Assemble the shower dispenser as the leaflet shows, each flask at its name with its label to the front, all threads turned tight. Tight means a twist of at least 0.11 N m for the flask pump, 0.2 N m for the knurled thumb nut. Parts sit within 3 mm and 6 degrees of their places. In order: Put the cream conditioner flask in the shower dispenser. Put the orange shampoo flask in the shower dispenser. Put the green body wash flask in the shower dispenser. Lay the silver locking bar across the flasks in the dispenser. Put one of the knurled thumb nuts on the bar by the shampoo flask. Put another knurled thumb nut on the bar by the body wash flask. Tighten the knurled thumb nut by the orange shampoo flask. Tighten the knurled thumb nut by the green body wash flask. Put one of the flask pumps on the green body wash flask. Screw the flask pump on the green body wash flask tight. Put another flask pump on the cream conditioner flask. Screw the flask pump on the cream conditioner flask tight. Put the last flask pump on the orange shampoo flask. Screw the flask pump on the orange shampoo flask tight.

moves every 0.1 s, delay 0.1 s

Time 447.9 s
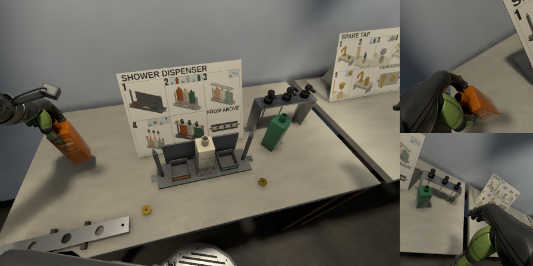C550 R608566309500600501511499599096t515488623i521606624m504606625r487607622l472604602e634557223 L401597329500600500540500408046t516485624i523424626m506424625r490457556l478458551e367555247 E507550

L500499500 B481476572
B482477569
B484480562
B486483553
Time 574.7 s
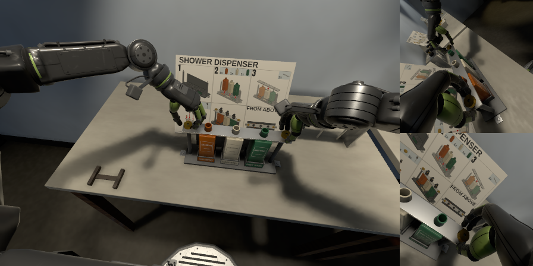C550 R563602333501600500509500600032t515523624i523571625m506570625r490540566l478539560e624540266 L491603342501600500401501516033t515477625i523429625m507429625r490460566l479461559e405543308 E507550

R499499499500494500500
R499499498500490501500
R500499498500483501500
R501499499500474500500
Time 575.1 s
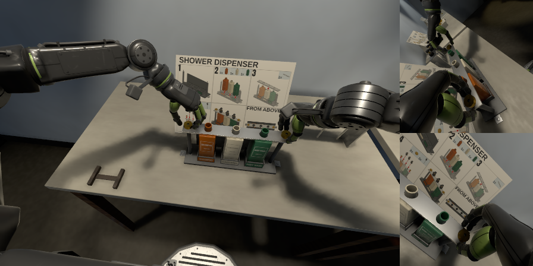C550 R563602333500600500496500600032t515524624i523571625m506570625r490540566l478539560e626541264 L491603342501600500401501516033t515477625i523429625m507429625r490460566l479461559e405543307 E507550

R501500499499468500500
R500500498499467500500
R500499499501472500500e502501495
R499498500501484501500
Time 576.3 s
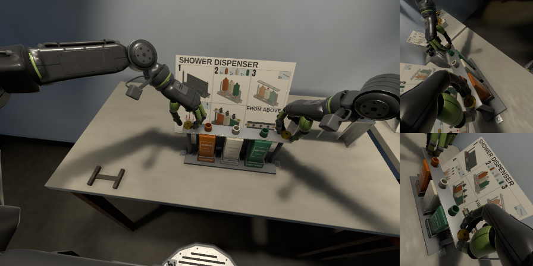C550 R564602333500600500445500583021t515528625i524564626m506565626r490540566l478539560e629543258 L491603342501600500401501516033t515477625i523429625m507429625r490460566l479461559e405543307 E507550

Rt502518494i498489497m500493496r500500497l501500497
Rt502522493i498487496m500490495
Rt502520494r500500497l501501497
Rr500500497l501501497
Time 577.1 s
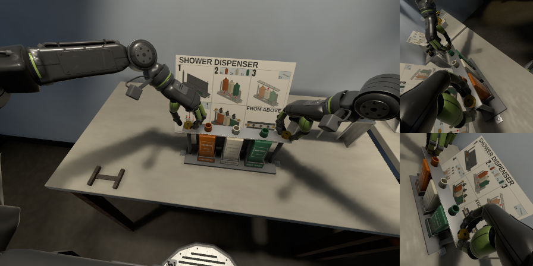C550 R564602332500600500445500584018t515530624i524564625m506564625r490540560l479540554e629543257 L491603342501600500401501516033t515477625i523429625m507429625r490460566l479461559e405543307 E507550

R500499499500504500500r500501498l500501498
R499498499501508500500t502518494m499491496
R500498499501513500500t503520493i498488496m499490496r500501498l500501499
R500498499500515500500t504523492i498487496m499489495r499501499l500501499
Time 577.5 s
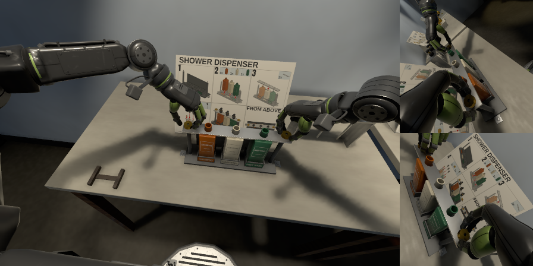C550 R563602332500600500454500589018t513530624i524563625m506565625r490541557l479541552e629543258 L491603342501600500401501516033t515477625i523429625m507429625r490460566l479461559e405543307 E507550

R500498500500515499500m499487495
R500498500500515499500t507523492r499502499
R501498500500515500500
R501498500501512500500t509522493i497489496m500488495e497495505
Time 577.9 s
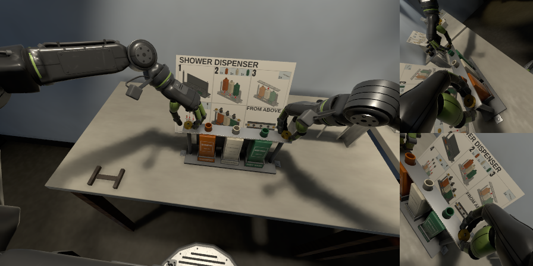C550 R563602333500600500474500597018t511530624i525562625m505565625r490542556l478542551e628542259 L491603342501600500401501516033t515477625i523429625m507429625r490460566l479461559e405544308 E507550

R501498500501508500500
R501498500500506499500t509521493i497490496m500489495
R501499499500506499500t507520493
R501499499500505500500m500490496
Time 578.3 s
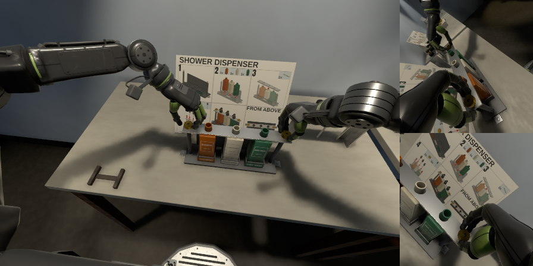C550 R563602333500600500486500599018t514530624i524562625m506564625r490543556l478542551e627541261 L491603342501600500401501516033t515477625i523429625m507429625r490460566l479461559e405544308 E507550

R501498499500505500500t506521493
R501498499500509500500
R501499499500513500500t507522492i498489496m499489495
R501499500500511499500
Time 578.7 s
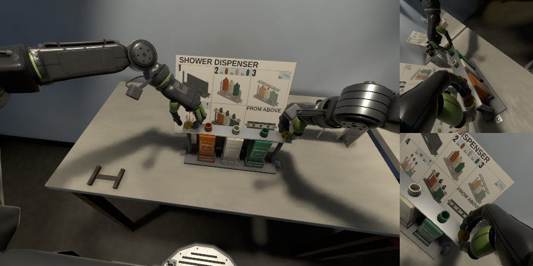C550 R563602333499600500497500600018t513530624i524562625m506564625r490543556l478542551e626540262 L491603342501600500401501516033t515477625i523429625m507429625r490460566l479461559e405543308 E507550

R501498499500508499500
R501498499500506500500
R501499499500506500500
R501499499500506500500t509523492
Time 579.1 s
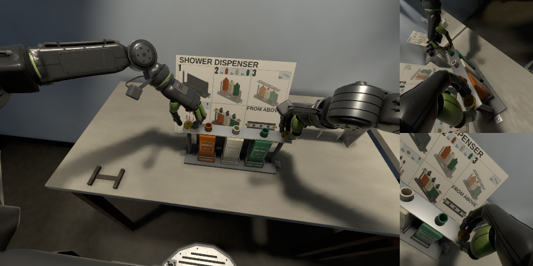C550 R563602333500600500508500600018t512530624i524562625m505564625r490543556l478542551e625540265 L491603342501600500401501516033t515477625i523429625m507429625r490460566l479461559e405543307 E507550

R501498499500506499500
Rt510523492m500488495
Ri497489496
R501499499500501500500
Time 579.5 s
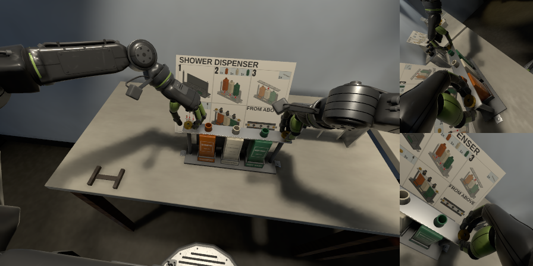C550 R563602333500600500514500599018t512530624i524562625m505564625r490543556l478542551e624539267 L491603342501600500401501516033t515477625i523429625m507429625r490460566l479461559e405543307 E507550

hold
R500499499500500500500
hold
Rt511523492
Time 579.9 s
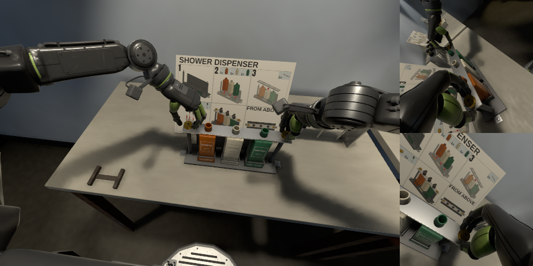C550 R563602333500600501513499599018t512530624i524562625m505564625r490543556l478542551e624540267 L491603342501600500401501516033t515477625i523429625m507429625r490460566l479461559e405543307 E507550

hold
hold
R500499499500499500500t507514496i499493498m500493497
R500499499500498500500t501502500i500499500m500499500
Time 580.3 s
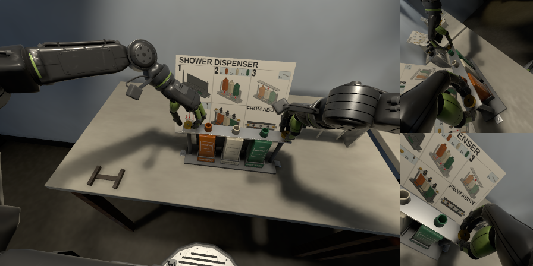C550 R563602333500600500513500599018t513530624i524562625m505564625r490543556l478542551e624540267 L491603342501600500401501516033t515477625i523429625m507429625r490460566l479461559e405543308 E507550

Rt500498500i500502500m500502500
R500499499500499500500t500497500i499504500m500504500
R500499498t501494500i500507500m500506500r500499501l500499501
R500499498500499500500t502494500i500507500r500499502l500500503
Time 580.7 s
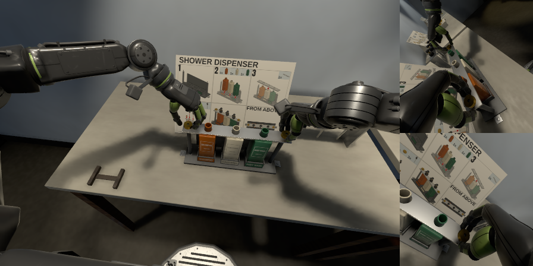C550 R563602333500600500510500599024t512527624i524565625m506568625r490543556l478542551e624540266 L491603342501600500401501516033t515477625i523429625m507429625r490460566l479461559e405543308 E507550

Rt502496500m501502500r500498506l500499503
Rt502499500i500502500r500499504l501498506
hold
Rr500498503l500500503
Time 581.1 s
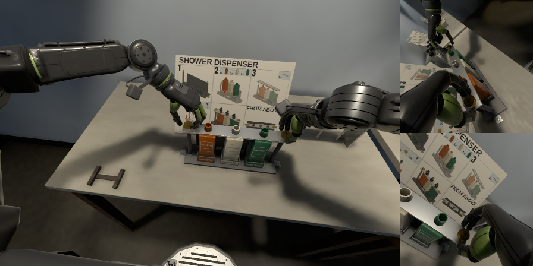C550 R563602332500600500510500600034t514522624i524571625m506571625r490541561l478540556e624540266 L491603342501600500401501516033t515477625i523429625m507429625r490460566l479461559e405543308 E507550

R499498499r500498503l500500502 L499498499
R499491499 L500491499
R500483499r500500502 L500483499
R500477499r500501501l501500501 L500477499
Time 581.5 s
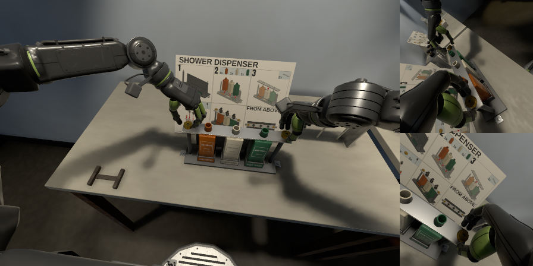C550 R563599332500600500509500600033t515522624i524571625m507571625r490539564l478539559e624539265 L491600342501600500401501516033t515477625i523429625m507429625r490460566l479461559e405543307 E507550

R500473499r500501501 L499474499
R499476499r500501501 L499476499
R499482499 L499482499e502490499
R499490499 L500490499
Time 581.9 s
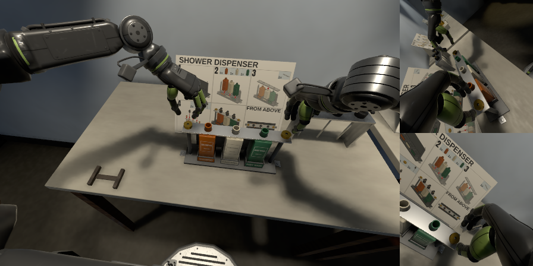C550 R563590332500600500510500600033t515522624i524571625m507571625r490540566l479539560e624536264 L490590342501600500401501516033t515477625i523429625m507429625r490460566l479461559e405539307 E507550

hold
R500499499
hold
hold
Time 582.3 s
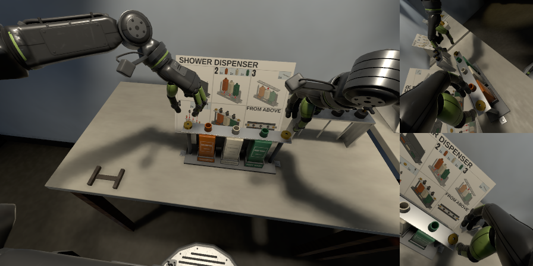C550 R563588332500600500509500600033t515522624i524571625m507571625r490540566l479539560e624535264 L491589342501600500401501516033t515477625i523429625m507429625r490460566l479461559e405538306 E507550

Rt500497501i500505502m500502501r500500501
Rt500486502i499515503m499511502r500499514l501498505
Rt500476501i498527501m499523502r498511539l501500525
Rt501474499i497526498m498529500r497544553l497524545
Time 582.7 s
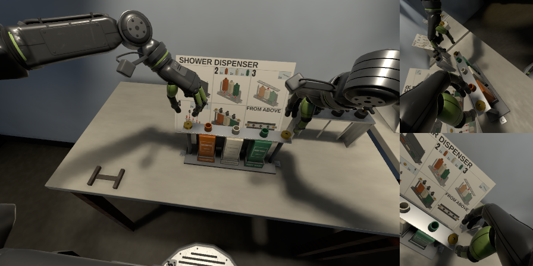C550 R563588332500600500509500600051t514514626i524582628m506578627r490538575l480538564e624535264 L491589342501600500401501516033t515477625i523429625m507429625r490460566l479461559e405538306 E507550

Rt501479497i498518496m498523498r497560539l491558538
Rr499549515l493558517
Rm499505499r501524501
Rr501512498l500513495
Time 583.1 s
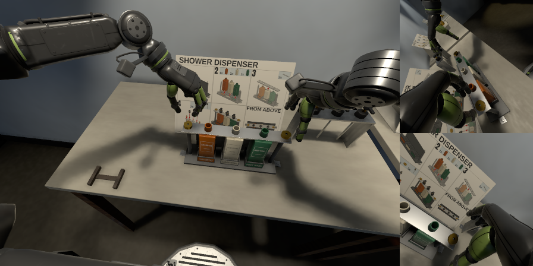C550 R563588332500600500509500600096t515489623i521606624m504605626r487598623l472594607e624535264 L491589342501600500401501516033t515477625i523429625m507429625r490460566l479461559e405538306 E507550

R501498500500501500500t500509501i500495501m500494500r500498498l501491503 L497498498500499500500
R511498503500505500500t500515501i500488501m500488500r500492499l500490504 L488496497500494500500
R523496507500510500500t499514501i500486501m500489500r500490499l500488503 L477493497500487500500
R537495511500516500500t499511500i500488500m500489500r500488500l499491500e503499492 L462488495500479500500
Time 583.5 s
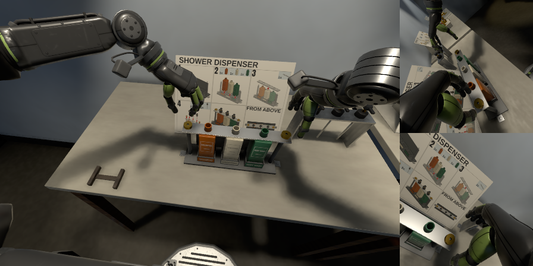C550 R567588334500600500515500599081t516500625i521596626m504597626r487597622l473587610e625535263 L487588342501600500400501510033t515477625i523429625m507429625r490460566l479461559e403537305 E507550

R547494515500521499500t500512500i500489500m500488500r500488500 L451485493500473500500
R554493518501524499500t500512500i500489500m500488500r500488500l500497498 L445484493500469500500e457497453
R558494520501526499500t500503500i500490500m500489500r500495500 L442484493500467500500e461502451
R561495521500527500500t500506499i500497499m500498499r500495500l500502500 L441483493500466500500e466509451
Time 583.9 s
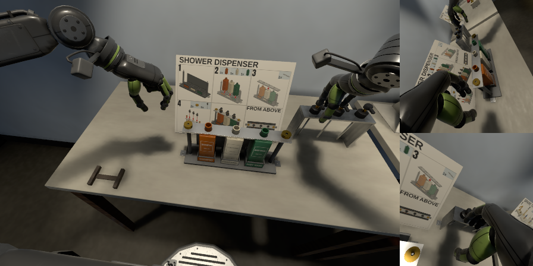C550 R588585342500600500546500589053t515514625i521581626m504583626r488582622l472579609e626536260 L466582340501600500405501468033t515477625i523429625m507429625r490460566l479461559e386536288 E507550

R560496521500526500500t500502500i500497500m500496500l500501500 L441483494500466501500
R560500520500526499500t500507499i500495499m500497499r500497500 L440483494499466501500
R559503520500526499500t501516497i500489499m500493499l500499500e491499518 L441483494499467501500
R555508519500525499500t500499500i500501500m500499500 L444484494499468501500
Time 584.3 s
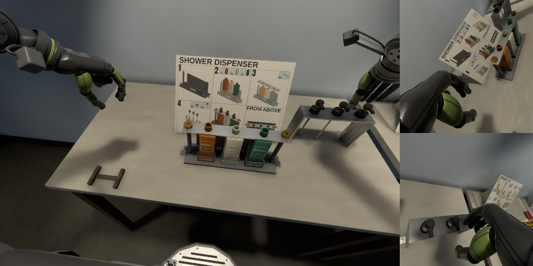C550 R615585351499600499577501564042t515519624i521575625m504577625r488578622l473580609e625536263 L439575337501600501434501425033t515477625i523429625m507429625r490460566l479461559e373542267 E507550

R549510518501522498500i500504501 L450485494499471501500
R538511514501515498500 L460488495499477501500
R526508509501507499500 L472491497500485501500
R513504504 L485494498500492501500
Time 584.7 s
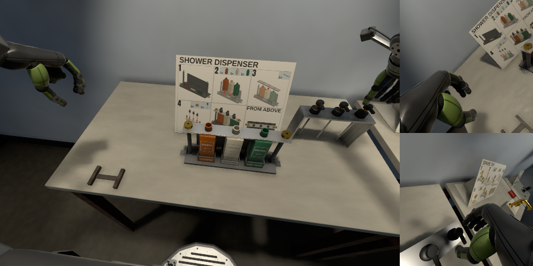C550 R634590359500600499592500540045t515517624i521577626m504577625r488578622l472580609e621538271 L420570335501600500468500405033t515477625i523429625m507429625r490460566l479461559e369551256 E507550

hold
R500499499
hold
R500501499
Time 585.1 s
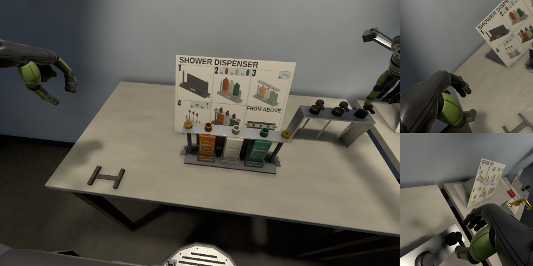C550 R636590359500600500592500540045t515516624i521577626m504577625r488578622l472580609e620539272 L417569335500600500472500404033t515477625i523429625m507429625r490460566l479461559e369552255 E507550

R500508500
R500517501
R499521501e499507504
R499523500e499506503
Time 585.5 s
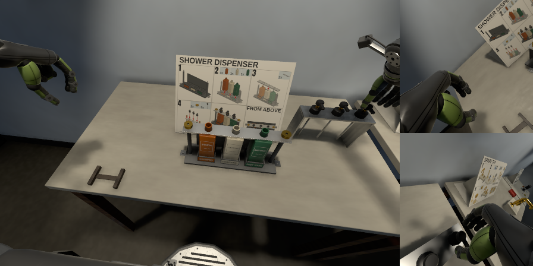C550 R636596360500600500592500540045t515516624i521577626m504577625r488578622l472580609e620541273 L417569335500600500472500404033t515477625i523429625m507429625r490460566l479461559e369552255 E507550

R500522499e499506504
R500519498
R500510499
hold
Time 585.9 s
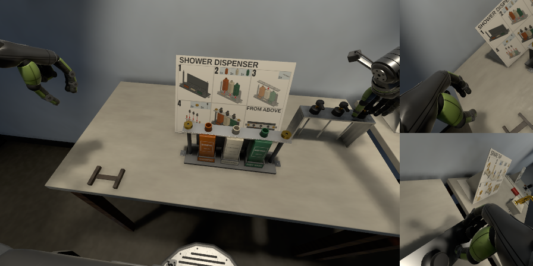C550 R636605360500600500592500540045t515516624i521577626m504577625r488578622l472580609e620543274 L417569335500600500472500404033t515477625i523429625m507429625r490460566l479461559e369552255 E507550

R500499499
hold
Rt500506500i500494500m500494500r500494500l500494500
Rt500512500i500488500m500488500r500488500l500488500
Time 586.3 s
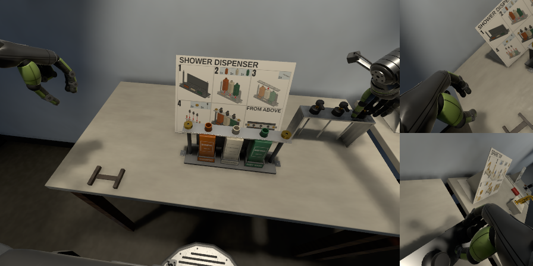C550 R636605360500600500592500539045t515517624i521577626m504577625r488578622l472580609e620544274 L417569335500600500472500404033t515477625i523429625m507429625r490460566l479461559e369552255 E507550

Rt500512500i500487500m500488500r500488500l500488500
Rt500510500i500494500m500493500
Rt500500499m500500499r500493500l500494500
Rt501511497i499493498m500498499
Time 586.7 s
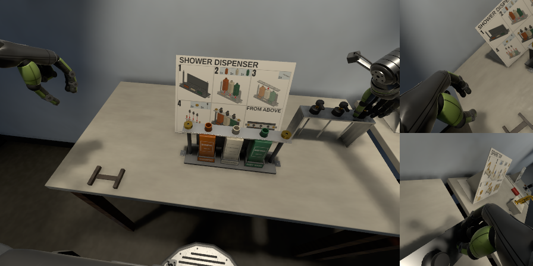C550 R636605360500600500592500539026t515526625i521567626m504567626r488565622l472567609e620544274 L417569335500600500472500404033t515477625i523429625m507429625r490460566l479461559e369552255 E507550

Rt502522493i499487496m501494498r500497500
Rt503530489i499483494m501492497
Rm501491497
Rt503529489i499481493m500489496r500498500l500498500
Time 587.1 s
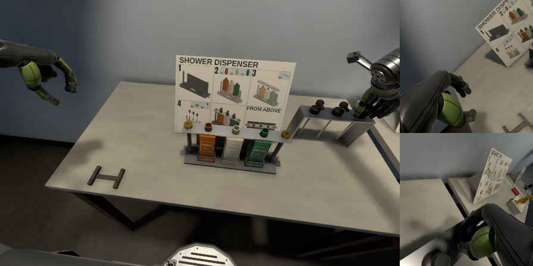C550 R636605360500600500592500539023t515528624i521566626m504567625r488561622l472563609e620544274 L417569335500600500472500404033t515477625i523429625m507429625r490460566l479461559e369552255 E507550

hold
Rt503527490i499481494
Rt503526490i499482494
R500497499t502525492i499483495m501490497
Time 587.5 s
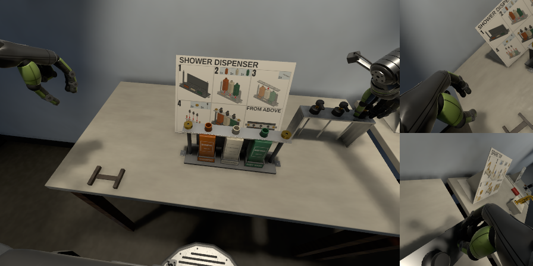C550 R636605360500600500592500539023t515528624i521566626m503567625r488559622l472561609e620544274 L417569335500600500472500404033t515477625i523429625m507429625r490460566l479461559e369552255 E507550

R500487499t502524492m501491497
R500475499t502523492i499484495
R500462499t502522493
R500452499
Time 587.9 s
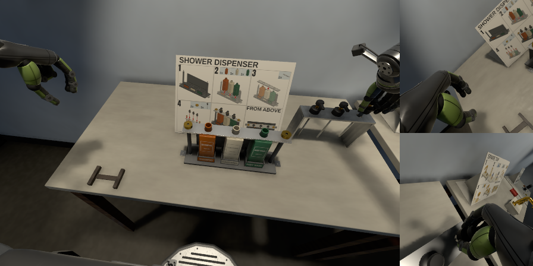C550 R636598360500600500592500540023t515528624i521566626m503567626r488559622l472561609e620542274 L417569335500600500472500404033t515477625i523429625m507429625r490460566l479461559e369552255 E507550

R500446499t501521493i500485495e495480499
R500446499m501492497e493479500
R499449499500496500500e494481499
R498451499500490500500e496483496
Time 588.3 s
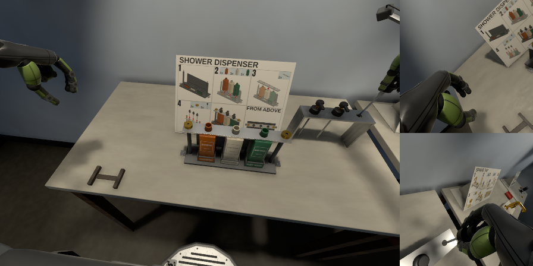C550 R636576360500600500591500540023t515528624i522565626m504567626r488559622l472561609e619534273 L417569335500600500472500404033t515477625i523429625m507429625r490460566l479461559e369552255 E507550

R495457497500480500500e502487490
R489464495499472500500
R482472493500469500500
R474479492500468501500
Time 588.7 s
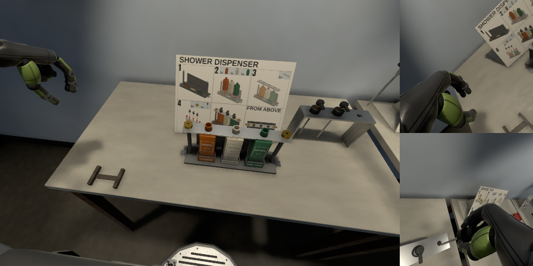C550 R632558359501600500573500568023t515528624i522565626m504567626r488559622l472561609e619528268 L417568335500600500472500404033t515477625i523429625m507429625r490460566l479461559e369552255 E507550

R469486491500467501500
R467491491500467501500
R466495490500468500500e507503489
R466498490500468500500e505502492
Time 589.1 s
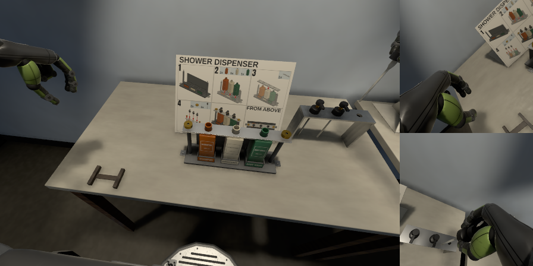C550 R619553355500600500532500595023t515528624i522565626m504567626r488559622l472561609e624530262 L417568335500600500472500404033t515477625i523429625m507429625r490460566l479461559e369552255 E507550

R465499489500467501500
R466502489499468501500
R466503490499468501500t503521494m500491497
R466503490499468501500
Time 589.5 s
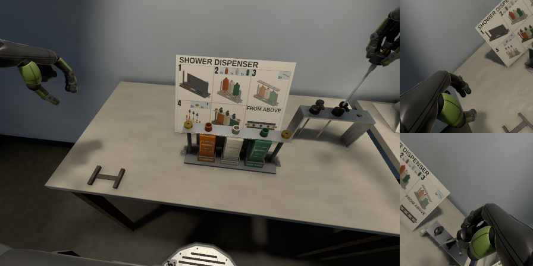C550 R604553351501600500483500599023t515528624i522565626m504567626r488559622l472561609e626532259 L417569335500600500472500404033t515477625i523429625m507429625r490460566l479461559e369552255 E507550

R466503489500468501500
R465504489500468501500e497502509
R466504490499468501500
R466504490499468500500
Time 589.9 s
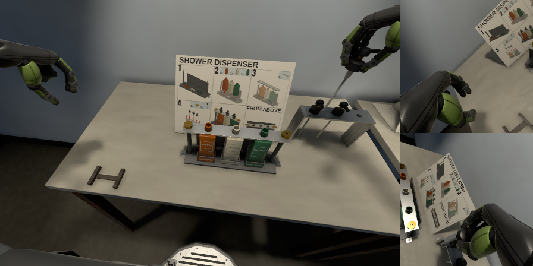C550 R588555347500600500438500579023t515527624i522565625m503566625r488559622l472561609e625534262 L417569335500600500472500404033t515477625i523429625m507429625r490460566l479461559e369552255 E507550

R466505489500468500500
R466505489500467501500i498487496
R466504489499467501500e487500521
R466504489499468500500e485498521
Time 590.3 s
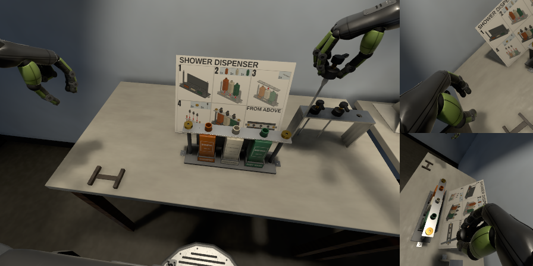C550 R573557342500600500408500540023t515527624i521565626m503566625r488559622l472561609e622536269 L417569335500600500472500404033t515477625i523429625m507429625r490460566l479461559e369552255 E507550

R466504489500468500500
R467504489500468501500
R467504489500469501500
R469504490500471500500
